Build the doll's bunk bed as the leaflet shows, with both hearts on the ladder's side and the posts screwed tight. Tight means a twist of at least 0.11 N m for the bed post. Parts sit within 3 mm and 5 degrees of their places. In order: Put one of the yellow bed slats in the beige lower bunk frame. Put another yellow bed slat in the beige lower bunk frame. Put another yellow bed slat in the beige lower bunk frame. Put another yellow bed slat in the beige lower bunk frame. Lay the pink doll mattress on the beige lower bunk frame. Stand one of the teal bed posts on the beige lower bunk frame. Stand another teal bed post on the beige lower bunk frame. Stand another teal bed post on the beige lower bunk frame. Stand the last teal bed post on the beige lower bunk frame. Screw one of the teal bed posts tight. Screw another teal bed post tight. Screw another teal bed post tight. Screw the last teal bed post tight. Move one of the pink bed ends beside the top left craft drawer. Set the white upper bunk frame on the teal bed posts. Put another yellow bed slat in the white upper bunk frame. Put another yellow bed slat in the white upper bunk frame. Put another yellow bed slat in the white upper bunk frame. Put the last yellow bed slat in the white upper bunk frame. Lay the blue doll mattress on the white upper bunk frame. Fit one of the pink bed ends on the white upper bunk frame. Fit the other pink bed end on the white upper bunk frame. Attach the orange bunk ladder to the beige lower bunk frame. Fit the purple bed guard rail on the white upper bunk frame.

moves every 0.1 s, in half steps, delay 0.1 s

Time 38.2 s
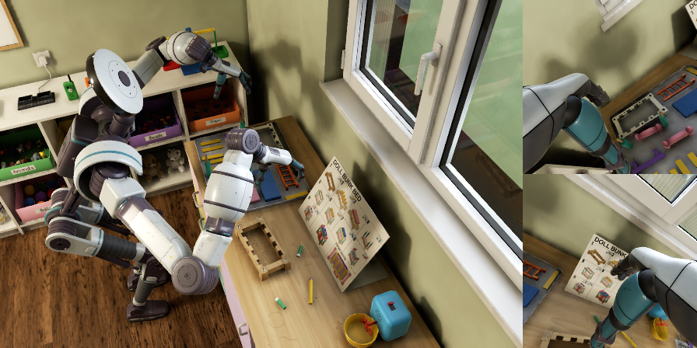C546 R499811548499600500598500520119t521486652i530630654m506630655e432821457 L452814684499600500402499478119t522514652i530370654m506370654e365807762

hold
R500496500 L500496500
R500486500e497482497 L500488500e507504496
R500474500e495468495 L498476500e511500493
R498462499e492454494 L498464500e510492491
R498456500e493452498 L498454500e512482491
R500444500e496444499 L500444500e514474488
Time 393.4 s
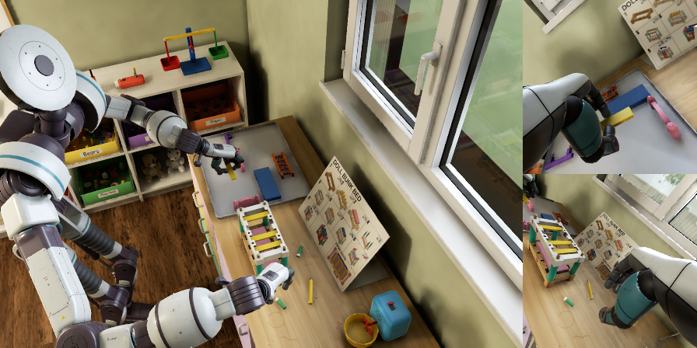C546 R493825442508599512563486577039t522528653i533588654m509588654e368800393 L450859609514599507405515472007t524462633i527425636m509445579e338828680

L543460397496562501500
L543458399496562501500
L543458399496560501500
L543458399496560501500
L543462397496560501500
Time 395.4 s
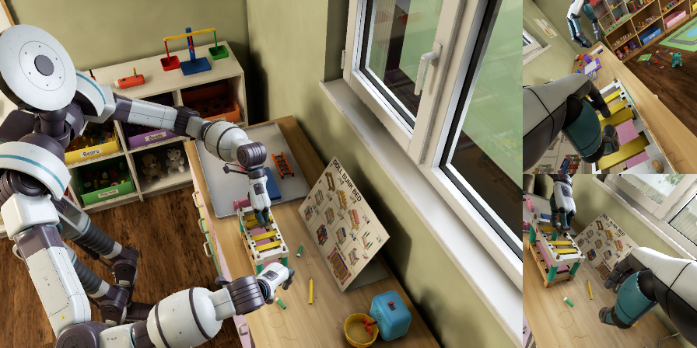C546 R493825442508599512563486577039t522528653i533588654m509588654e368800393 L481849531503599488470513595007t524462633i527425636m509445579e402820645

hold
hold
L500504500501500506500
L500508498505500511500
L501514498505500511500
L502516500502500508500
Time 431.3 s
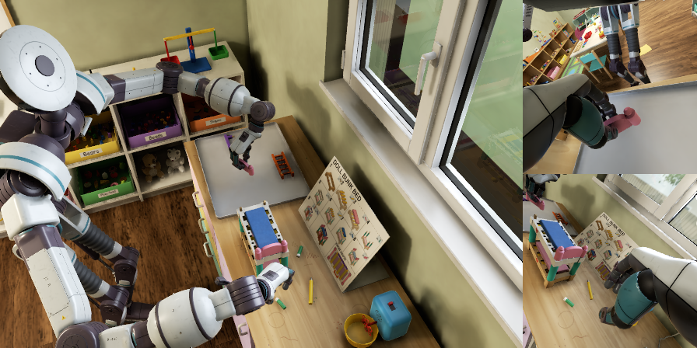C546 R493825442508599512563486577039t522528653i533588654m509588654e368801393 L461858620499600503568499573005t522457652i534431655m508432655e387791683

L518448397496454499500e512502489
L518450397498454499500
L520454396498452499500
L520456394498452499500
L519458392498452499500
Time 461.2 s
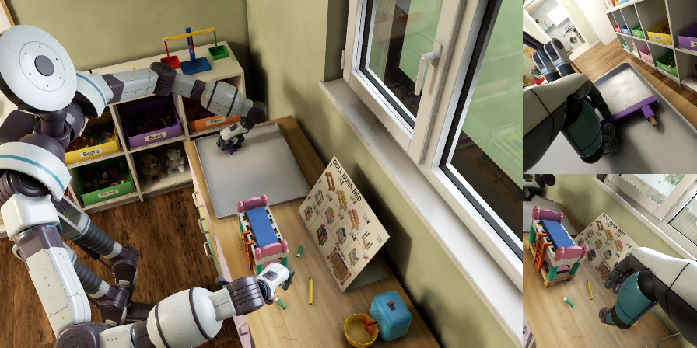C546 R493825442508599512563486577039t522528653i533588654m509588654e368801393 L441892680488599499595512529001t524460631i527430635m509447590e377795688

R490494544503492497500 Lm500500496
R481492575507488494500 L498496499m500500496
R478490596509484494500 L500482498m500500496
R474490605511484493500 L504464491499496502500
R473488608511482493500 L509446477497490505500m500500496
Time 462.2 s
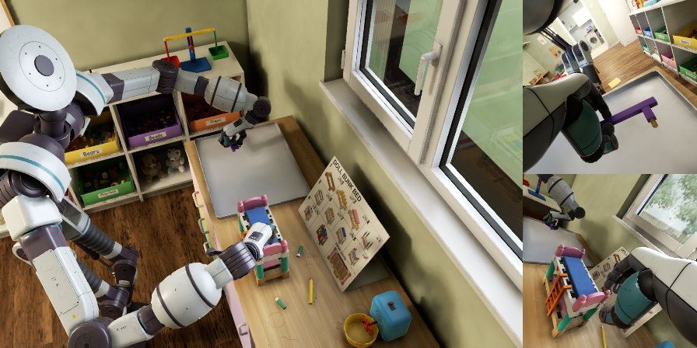C546 R483821482512595527543470585039t522528653i533588654m509588654e371811402 L445878667479597492587522544001t524459632i527430635m509446580e382792687

R471500610513482495500 L538444404483460523500e532512472
R472502612513482495500 L537446405480458521500e519516477
R474502611513482495500 L537446405480458519500e512516483
R474508611514480497500 L535450405478458520500e503516489
R474510611514482497500 L533450406478458518500e497516495
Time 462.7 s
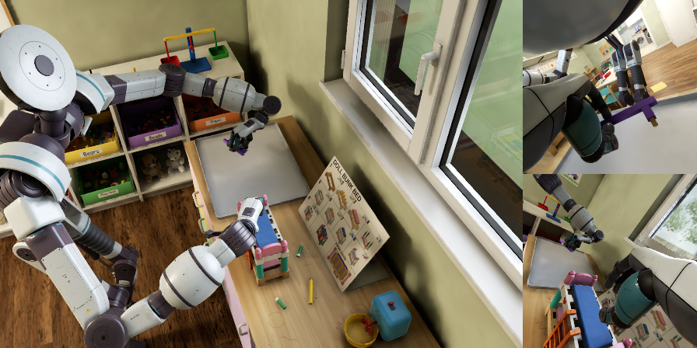C546 R476821510511591539527459587039t522528653i533588654m509588654e376820413 L455863643468590470562543565002t524459632i527430635m509444579e389793681

R473510609514482497500 L532452404475458516500
R473510609514482497500 L532454402472456513500
R473514609514482499500 L531458400472456511500
R475516611514482499500 L531460400472454511500
R475518611512482499500 L531462398471454509500e457546502
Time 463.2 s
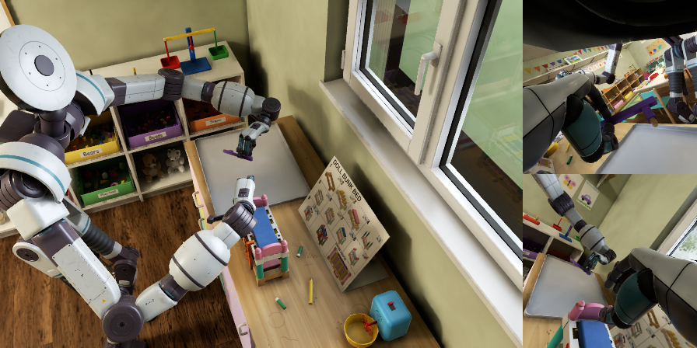C546 R469824539506586551512449585039t522528653i533588654m509588654e382829428 L463851618473578443531563572002t524459632i527430635m509444579e387798680

R475520609512482499500 L528468396468454506500e445572493
R474518605512484499500 L525472401470454503500e437592478
R476518596512486499500 L523476408471456501500e432604465
R482512577510488500500 L519478425475464500500e440596457
R488514552506492501500 L512488446482474500500e453580458
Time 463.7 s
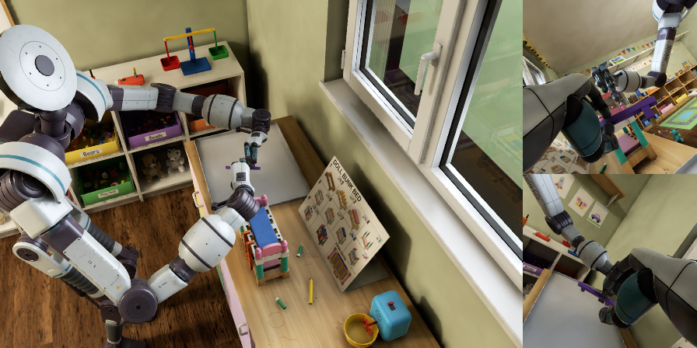C546 R463828566498580560500440580039t522528653i533588654m509588654e386836447 L472842592494562421503579561002t524459632i527430635m509444579e375815676

R495506530504496499500 L509492469487484499500e470554468
R497502513 Le484528483
L501500496498496499500
hold
hold
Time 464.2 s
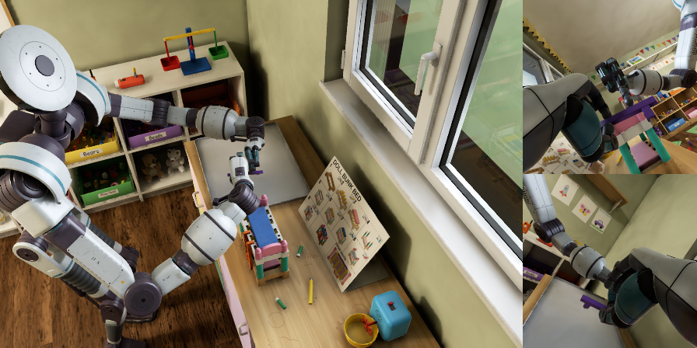C546 R461830574496578562496438578039t522528653i533588654m509588654e387838453 L474840584504554416496584554002t524459632i527430635m509444579e368826670

R499508506498500499500t500502500i500499500m500498500
R499516515497502497500t500505500i500496500m500495500
R497522523497504495500
R496524526497504495500t500501500i500501500m500499500
R496526528495504495500t500504499i500499500m500498499
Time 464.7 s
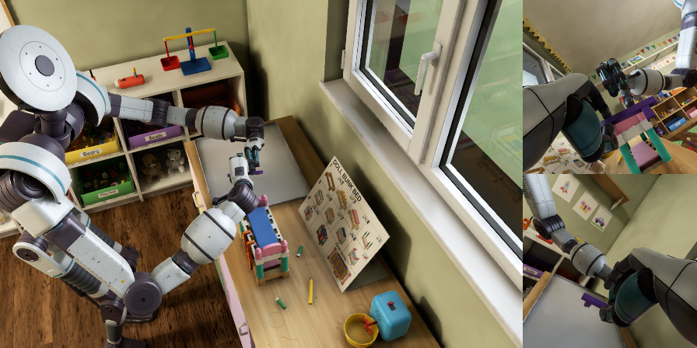C546 R461833576498579561496439579032t522532653i533585654m509585654e386839454 L474840584505554416496584554002t524459632i527430635m509444579e368827670

R498526525497504495500t500501500m500499500
R499526521t500502500i500499500
R498524517t500506499i500497500m500497500
R499518513t500499500i500499500m500500501
R500510510m500501500
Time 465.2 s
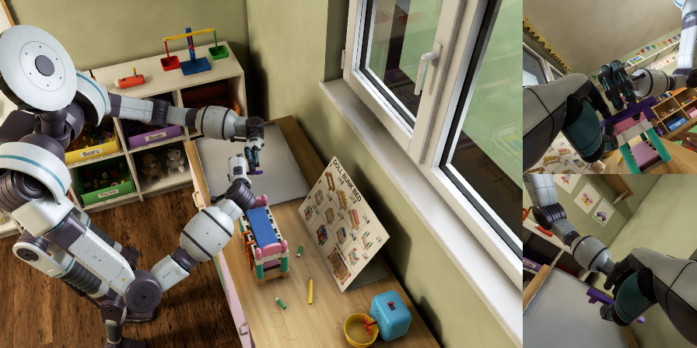C546 R460839582502581559496441581028t522535653i533584654m509583654e385841457 L474840584505554416496584554002t524459632i527430635m509444579e368827670

R501504504
hold
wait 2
Rt500503500i500497500m500497500
Rt500504500i500496500m500495500
Ri500496500
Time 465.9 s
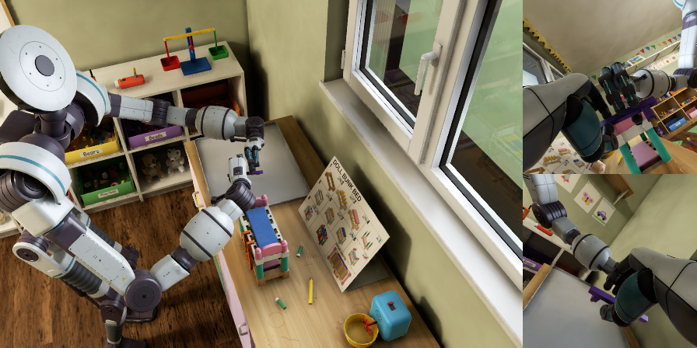C546 R460840583502581559496441581029t522533653i533583654m509583654e385841458 L474840584505554416496584554002t524459632i527430635m509444579e368827670

Rt500504500i500496500m500495500
Ri500496500m500495500
Rt499503500i500496500m500495500
Rt499503500i500496500m500495500
Rt500504500i500496500m500495500
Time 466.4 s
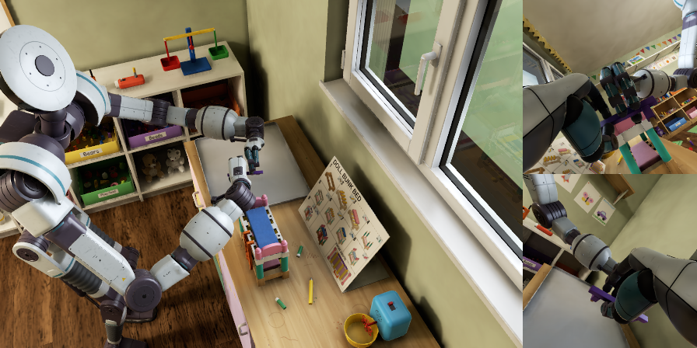C546 R460840583502581559496441581016t522539653i533576654m509575654e385841458 L474840584505554416496584554002t524459632i527430635m509444579e368827670

Rt500501500i500496500m500495500
Rt500499500i500495500m500495500
Rt500498500i500495500m500500499
Ri500495500m500501500
Ri500495500
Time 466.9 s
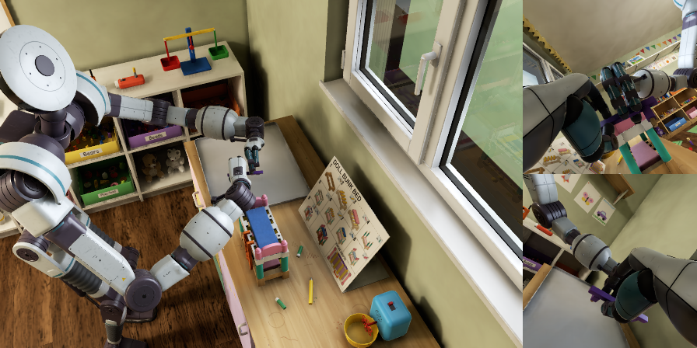C546 R460840583502581559496441581010t521539653i533570655m509570655e385841458 L474840584505554416496584554002t524459632i527430635m509444579e368827670

Rt500506499i500498499m500497499
Rt501516496i499495498m499493497
Rt502524492i498492496m499489495
Rt503524492i498490496
Rt503524492i497488495m499489495
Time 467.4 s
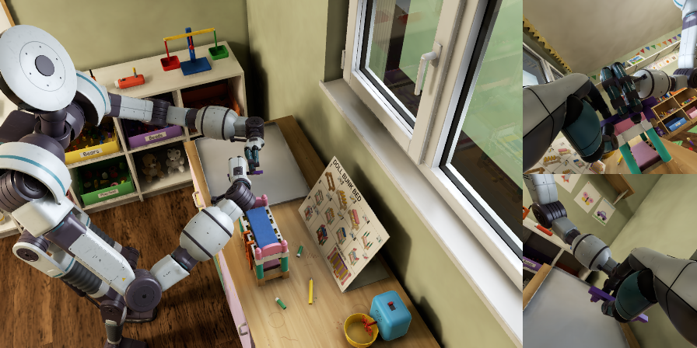C546 R460840583502581559496441581007t521541653i534568655m509569654e385841458 L474840584505554416496584554002t524459632i527430635m509444579e368827670

Rt502523492
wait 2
Lt501496499i501503499
Lt500499500i500501500
Lt500501500i500499500
hold
Lt500501499i500499499
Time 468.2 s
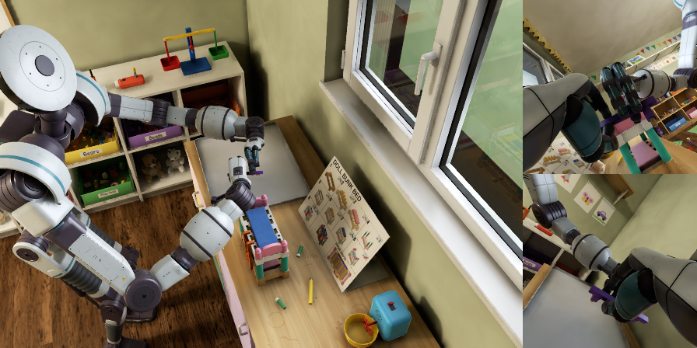C546 R460840583502581559496441581006t521541653i533568655m509568654e385841458 L474840584505554416496584554003t524460633i527429636m509444579e368827670

Lt501501500i500499500
Lt500505501i499494500m500500501
Lt500510501i498488500m500501506
Lt500511501i498487500m500502509
Li499490500m500502509
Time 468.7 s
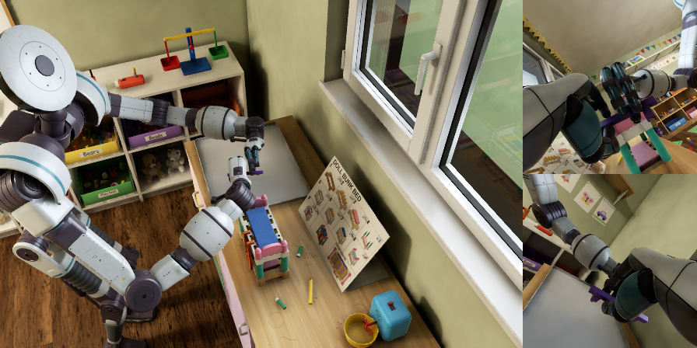C546 R460840583502581559496441581006t521541653i533568655m509568654e385841458 L474840584505554416496584554011t524466633i526423636m509445580e368827670

Lt500502500m500500507
Lt500498500m500499505
Lm500499504
hold
L500500502
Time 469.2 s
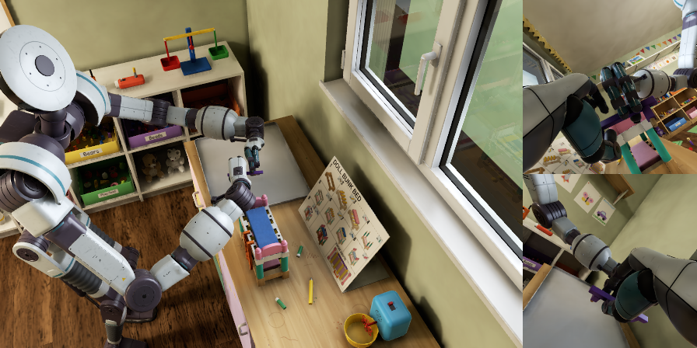C546 R460840583502581559496441581006t521541653i533568655m509568654e385841458 L474840584505554416496584554021t524471633i525413636m509446592e368827670

hold
L499496506
L500490516
L497480532
L498472544
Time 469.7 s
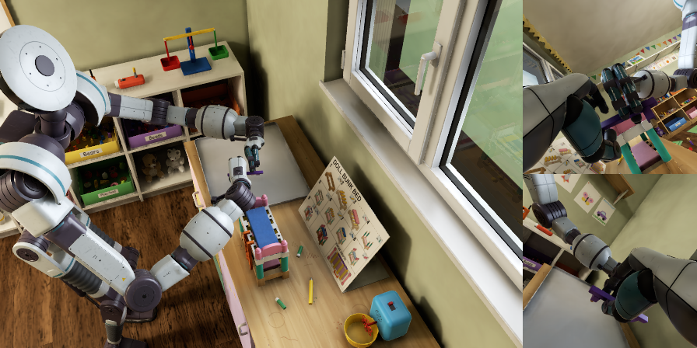C546 R460840583502581559496441581006t521541653i533568655m509568654e385841458 L474839586505554416496584554021t524470633i525413636m509445593e368826671

L496466550502498501500e485492514
L494464553504494501500e476492520
R506492490496508501500 L489466546511486502500
R516480471488522501500e505482460 L486470534519476504500
R527462450482538502500 L480474519529464507500
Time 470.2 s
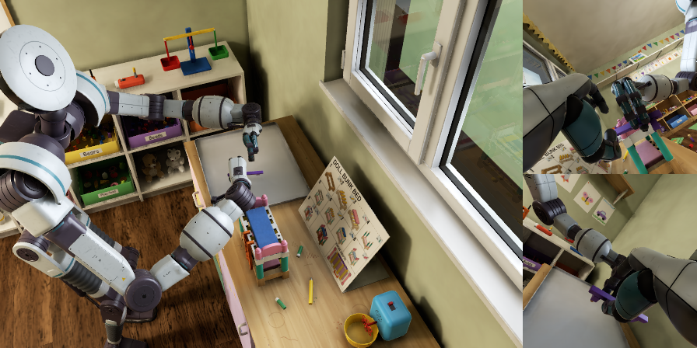C546 R461841582503581559497442581006t521541653i533568655m509568654e385841458 L473832597508557419492582557021t524470633i525413636m509445593e363823677

R536456436477548506500 L477480506535456510500
R537458431478552510500 L474486496538452511500
R540456435478550510500 L476486495536454512500e451380580
R537464440480548511500 L480488495532458513500e473372568
R533474451484540510500 L482490494524466513500
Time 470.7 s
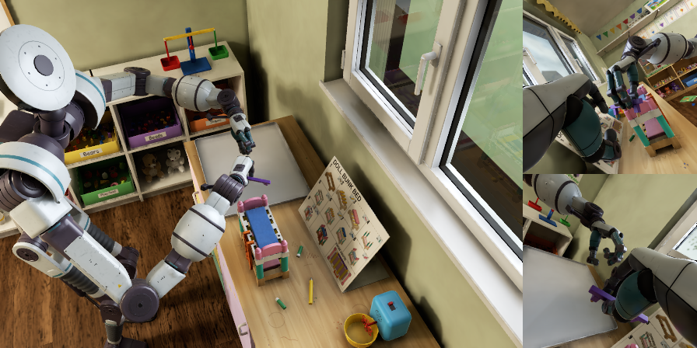C546 R470831567517591539532458585006t521542653i533568655m509568654e387834445 L469828600526579445463561570021t524470633i525413636m509445593e347800697

R527484458488532509500 L486490495517472510500
R524488465487528507500 L487492497515476511500
R523486466487526507500 L487492497515476511500
R524488465488528509500 L485492497515476513500e504466507
R525492461490530511500 L481494496516474515500e498504500
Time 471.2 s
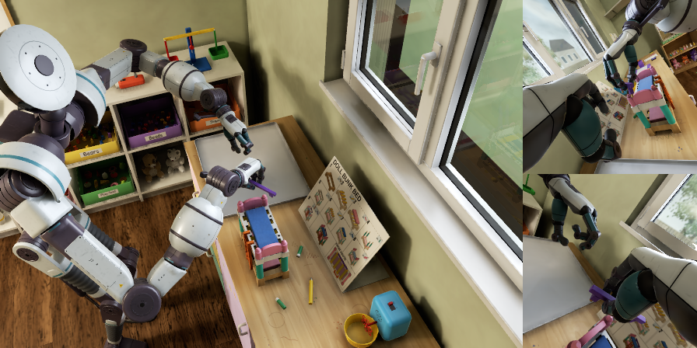C546 R477826555518596522559471576006t521541653i533568654m509568654e390831444 L465826600528590467440544567021t524470633i525413636m509445593e348775706

R527494460491532513500 L481492498516472517500e498532492
R532502453489536515500 L477494499517468519500e500542490
R541512441486546518500 L467490502517466520500e503532489
R546534433487550522500 L459494502517466520500
R544546436489548521500 L461494501514474515500
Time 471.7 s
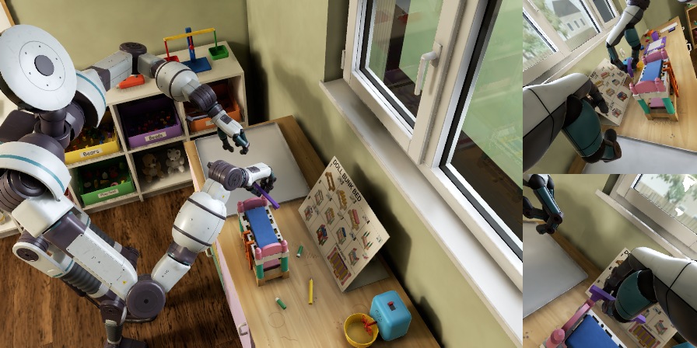C546 R485826543511599509581486556006t521541653i533568654m509568654e394828446 L459825600520597485420525554021t524470633i525413636m509445593e348780705

R535550448492540518500 L471498501509484510500
R523542466493528512500 L484500502
R512528481496516507500
R504514493
hold
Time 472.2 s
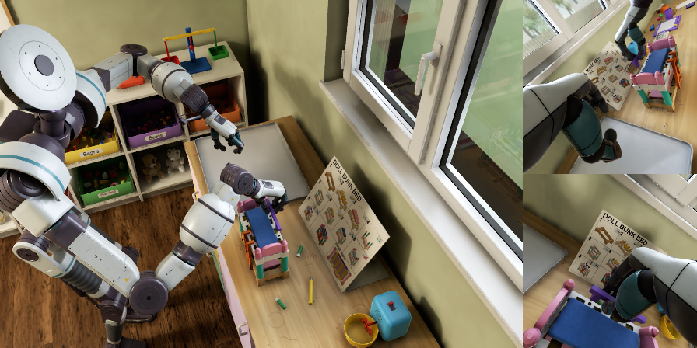C546 R492836532499600502596500530006t521541653i533568654m509568654e395828448 L453824601514599494412515544021t524470633i525413636m509445593e348781704

R500500500498500499500
hold
hold
R500506502495500497500
R499512504490500494500
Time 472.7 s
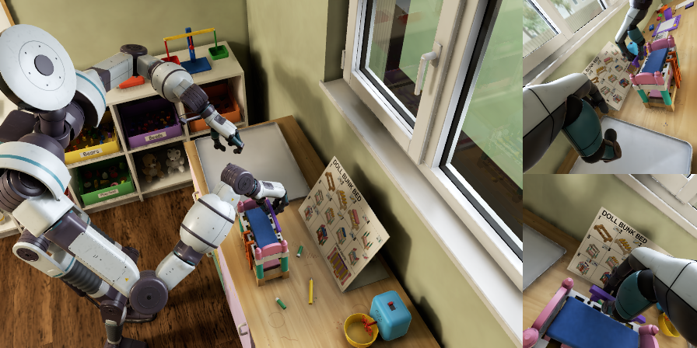C546 R492836531499600501596501529006t521541653i533568654m509568654e395828448 L453824601514599494412515545021t524470633i525413636m509445593e348781704

R499518506487500491500
R499520504487500491500
R499520502
R500518500496500499500
R500516500
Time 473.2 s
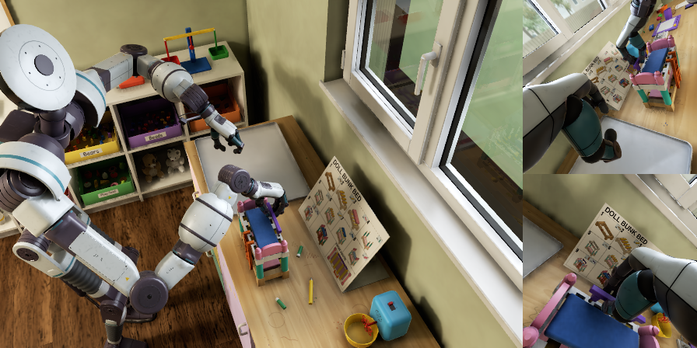C546 R492840532505600492596498529006t521541653i533568654m509568654e394829449 L452824601513599494412515545021t524470633i525413636m509445593e348781704

R500514500
R500512500
R500512500
R500508500t501522492
R500506500
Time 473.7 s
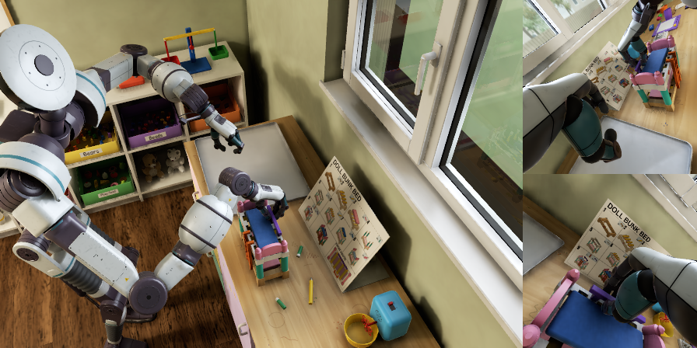C546 R492844532505600491596498529006t521541653i533568654m509568654e393830449 L453824601513599494412515545021t524470633i525413636m509445593e348781704

hold
R500502500
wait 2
Rt501511497i499494498m500495498
Rt501500500i500499500m500499500
R498500500t500499500i500501500m500501500
hold
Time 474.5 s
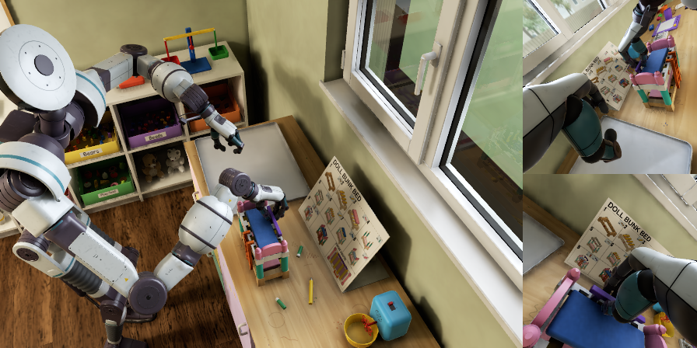C546 R492844532505600491596498529007t521540653i533568655m509569654e393830449 L452824601513599494412515545021t524470633i525413636m509445593e348781704

Rt500500499i500501500m500501500
R500498500i500501500m500501500
R502486500t500496500i500505500m500506500
R501468498t500491500i500513499m500513499
R501452487i500512500m500511500e517480486
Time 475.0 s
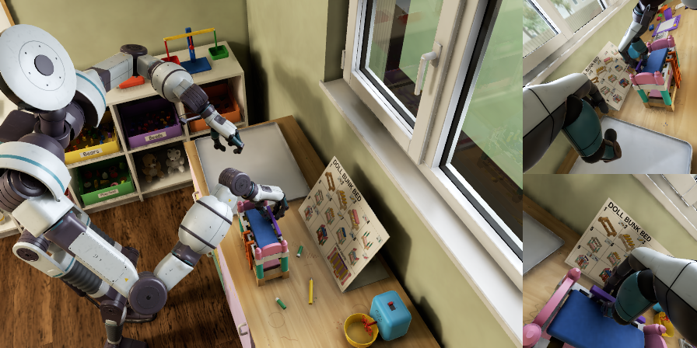C546 R492844532505600491596498529012t521538653i533571655m509571654e393830449 L452824601513599494412515545021t524470633i525413636m509445593e348781704

R500444473t501496500i500508500
R500440451500500500500t501501501
R500436432
R500438414t500502500
R498442406i501500500
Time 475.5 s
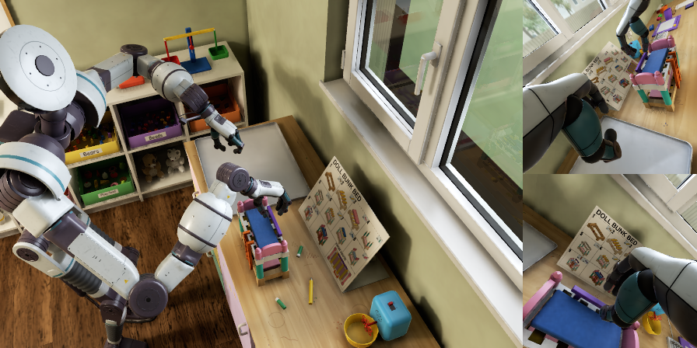C546 R492830523505599491596497529029t521532653i533582655m509582654e396825443 L453824601514599494412515545021t524470633i525413636m509445593e348781704

R498446400
R499450395
R499458393
R499462393e473468432
R499470402
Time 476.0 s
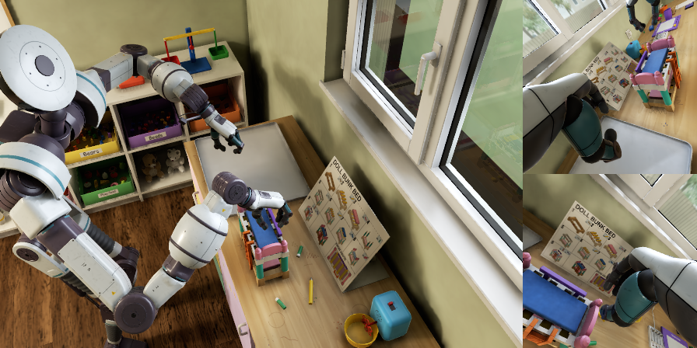C546 R492816498505600492596497529028t521533653i534582655m509582654e392818427 L453824601514599494412515545021t524470633i525413636m509445593e348781704

R499474412
R499486435
R500490457
R501496479
hold
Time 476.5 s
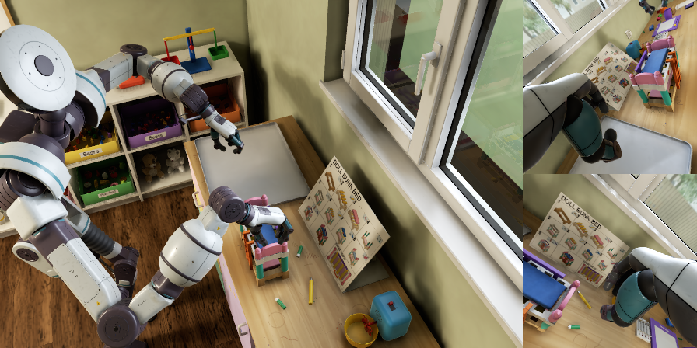C546 R491811479505600492596497529028t521533653i534582655m509582654e386813415 L452824601514599494412515545021t524470633i525413636m509445593e348781704

hold
R500500500
hold
hold
hold
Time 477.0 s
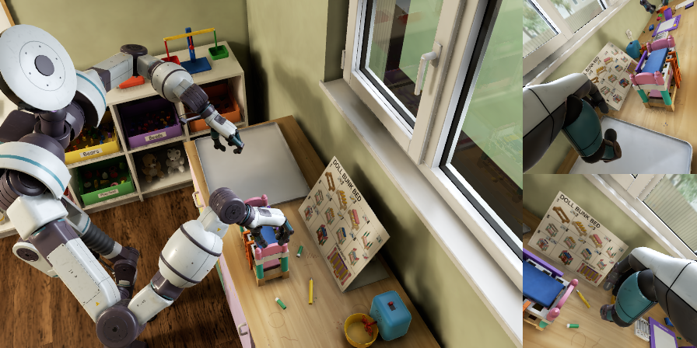C546 R491811478505600492596498529028t521533653i534582655m509582654e385813415 L453824601513599494412515545021t524470633i525413636m509445593e348781704

hold
hold
hold
hold
hold
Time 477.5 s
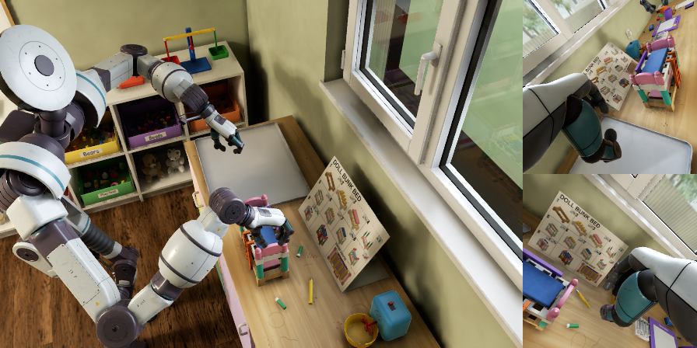C546 R491811478505600492596498529028t521533653i534582655m509582654e385813415 L452824601513599494412515545021t524470633i525413636m509445593e348781704

done
